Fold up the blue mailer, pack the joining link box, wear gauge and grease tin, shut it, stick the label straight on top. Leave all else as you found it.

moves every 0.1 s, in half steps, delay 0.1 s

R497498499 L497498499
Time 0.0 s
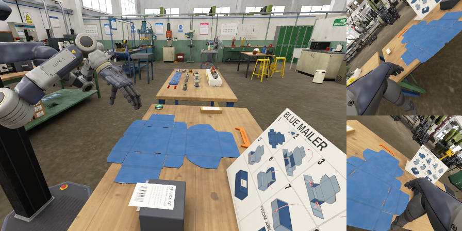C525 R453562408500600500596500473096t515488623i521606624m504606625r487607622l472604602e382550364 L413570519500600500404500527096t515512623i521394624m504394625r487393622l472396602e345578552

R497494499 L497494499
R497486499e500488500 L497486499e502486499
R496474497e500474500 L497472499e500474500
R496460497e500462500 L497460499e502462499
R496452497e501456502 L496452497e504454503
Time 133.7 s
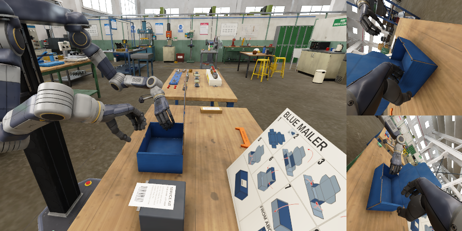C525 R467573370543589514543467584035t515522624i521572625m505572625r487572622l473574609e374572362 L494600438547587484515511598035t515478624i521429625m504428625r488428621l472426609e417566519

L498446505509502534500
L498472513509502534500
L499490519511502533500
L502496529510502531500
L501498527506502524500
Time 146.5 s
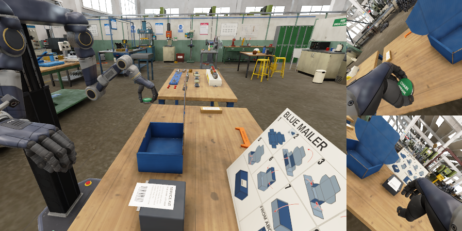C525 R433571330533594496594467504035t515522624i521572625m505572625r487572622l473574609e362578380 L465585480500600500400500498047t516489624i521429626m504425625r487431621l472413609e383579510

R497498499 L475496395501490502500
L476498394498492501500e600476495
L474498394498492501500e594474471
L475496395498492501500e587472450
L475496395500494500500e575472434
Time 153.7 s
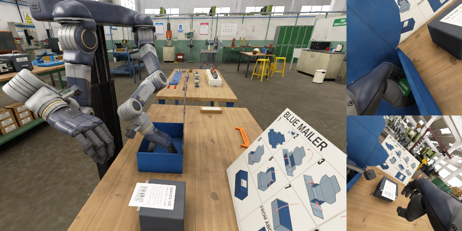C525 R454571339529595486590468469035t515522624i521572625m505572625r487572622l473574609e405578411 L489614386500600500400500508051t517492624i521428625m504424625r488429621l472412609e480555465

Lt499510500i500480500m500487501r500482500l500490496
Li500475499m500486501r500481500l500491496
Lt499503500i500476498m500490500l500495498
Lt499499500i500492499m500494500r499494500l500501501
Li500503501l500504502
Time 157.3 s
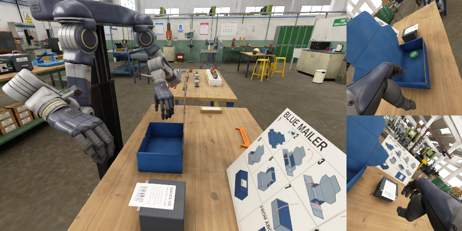C525 R454571339529595486590468469035t515522624i521572625m505572625r487572622l473574609e405578411 L486587443493600501460496592085t515503625i521403625m504404625r487403622l473406607e502566534

L523514597511522508500e506442611
L529512591506518503500
L540512585501514502500
L551514581498512501500
L566514575496510500500
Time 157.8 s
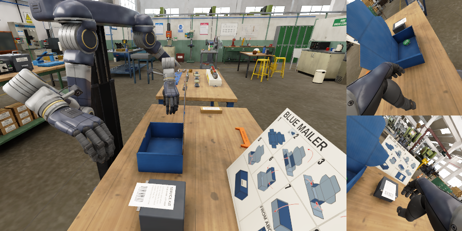C525 R454571340529595486590468470035t515522624i521572625m505572625r487572622l473574609e405578411 L494590468489599509478489597085t515503625i521403625m504404625r487403622l473406607e501550563

L578516571493508499500
L587516567493508499500
L592514564492506498500
L594512560490506499500
L594512560490508499500
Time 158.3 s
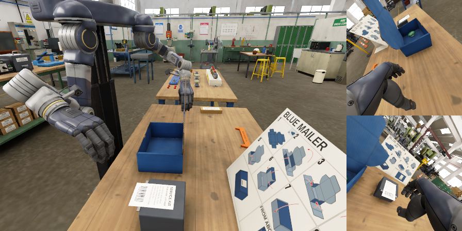C525 R454571340529595486590468470035t515522624i521572625m505572625r487572622l473574609e405578411 L520595488491600502486497599085t515503625i521403625m504404625r487403622l473406607e492530582

L593514558492508498500
L593514556494508497500
L593512556495510496500
L590512560497510495500
L587510564499512494500e529504482
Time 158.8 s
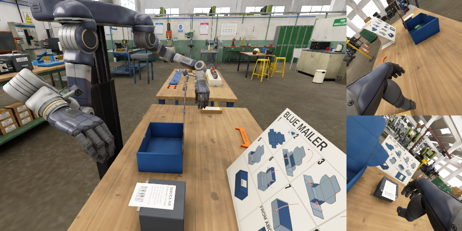C525 R454571340529595486590468470035t515522624i521572625m505572625r487572622l473574609e405578411 L546598504493600497494503600085t515503625i521403625m504404625r487403622l473406607e493534580

L584510566501514493500e539496479
L583508568504514491500e545492478
L578508562506514490500e544490476
L548504538505510493500
L514500513
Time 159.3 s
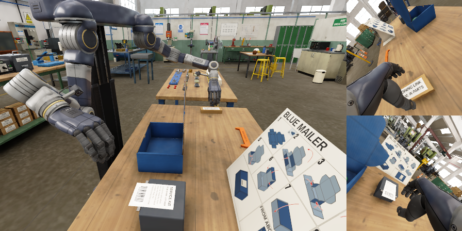C525 R454571340529595486590468470035t515522624i521572625m505572625r487572622l473574609e405578411 L566601519499600499506501600085t515503625i521403625m504404625r487403622l473406607e502533575

hold
hold
hold
hold
hold
L497500499
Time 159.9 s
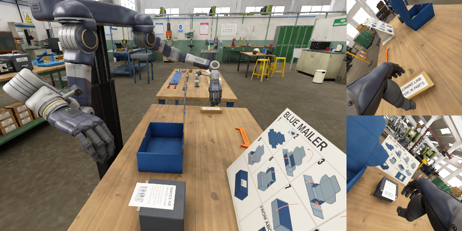C525 R454571340529595486590468470035t515522624i521572625m505572625r487572622l473574609e405578411 L566601520500600500506500600085t515503625i521403625m504404625r487403622l473406607e503532574

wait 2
L497498499
hold
L493508499
L484526500
L482538501
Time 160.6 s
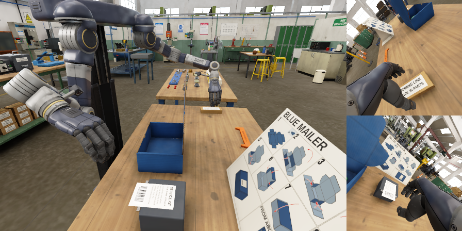C525 R454571340529595486590468470035t515522624i521572625m505572625r487572622l473574609e405578411 L565602520500600500506500600085t515503625i521403625m504404625r487403622l473406607e503533574

L487536501
L493532499
L496530500
L498526501e502510492
L498520501e503506494
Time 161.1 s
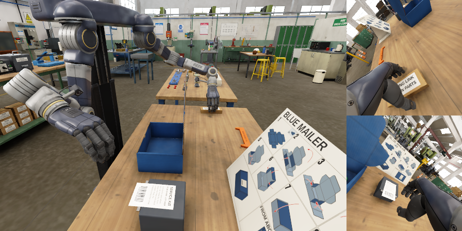C525 R454571340529595486590468470035t515522624i521572625m505572625r487572622l473574609e405578411 L563612520500600500506500600085t515503625i521403625m504404625r487403622l473406607e501538573

L497514499e503502496
hold
hold
hold
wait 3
L498496501
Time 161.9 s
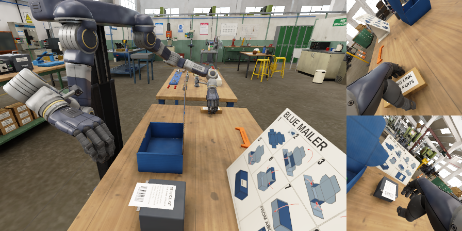C525 R454571340529595486590468470035t515522624i521572625m505572625r487572622l473574609e405578411 L563615520500600500506500600085t515503625i521403625m504404625r487403622l473406607e501539572

hold
hold
hold
L500482500
L500464500
L496454500
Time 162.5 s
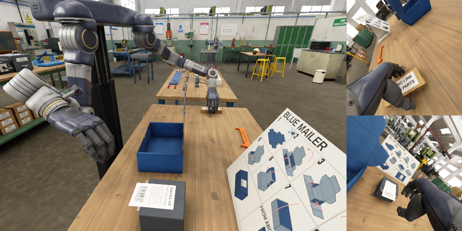C525 R454571340529595486590468470035t515522624i521572625m505572625r487572622l473574609e405578411 L563613520500600500506500600085t515503625i521403625m504404625r487403622l473406607e501538573

L489454501
L465456503e474478528
L443462504e458478536
L455476502e468490524
L482492501
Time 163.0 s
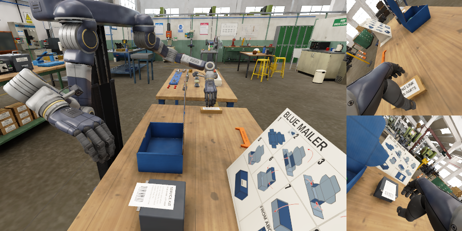C525 R454571340529595486590468470035t515522624i521572625m505572625r487572622l473574609e405578411 L557601520500600500506500600085t515503625i521403625m504404625r487403622l473406607e495533579

hold
hold
hold
hold
L529512498
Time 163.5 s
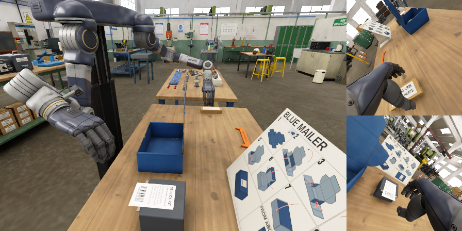C525 R454571340529595486590468470035t515522624i521572625m505572625r487572622l473574609e405578410 L555601520500600500506500600085t515503625i521403625m504404625r487403622l473406607e494533580

L557526496
L553532496500502500500
L531532499
L512530500e514508483
L500528500
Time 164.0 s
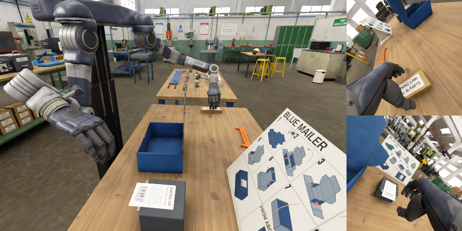C525 R454571340529595486590468470035t515522624i521572625m505572625r487572622l473574609e405578410 L565607520499600500507500600085t515503625i521403625m504404625r487403622l473406607e502536573

L497528499
L498526501
L500516500
hold
hold
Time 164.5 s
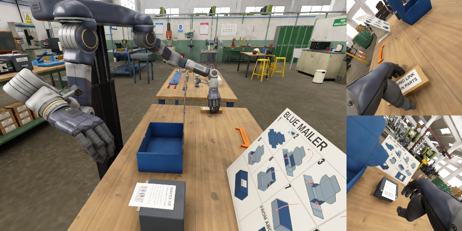C525 R454571340529595486590468469035t515522624i521572625m505572625r487572622l473574609e405578411 L565614520500600500507500600085t515503625i521403625m504404625r487403622l473406607e503539570

hold
hold
Lt500497500i500504500m500504500r500503500l500505502
Lt500496500i500505500m500505500r500504500l500506502
Lt500496500i500505500m500505500r500504500l500506501
Lt500496500i500505500m500505500r500504500l500504500
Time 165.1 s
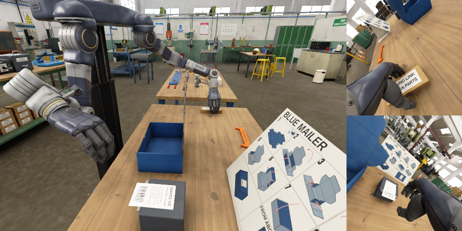C525 R454571340529595486590468470035t515522624i521572625m505572625r487572622l473574609e405578411 L566614520500600500507500600077t515500625i521408625m504408625r487407622l473412609e503539570

Lt500496500i500505500m500505500r500504500l499504500
Lt500496500i500505500m500505500r500504500l499504500
Lt500496500i500505500m500505500r500504500l500504500
Lt500496500i500505500m500505500r500505500l500504500
Lt500496500i500505500m500505500r500505500l500504500
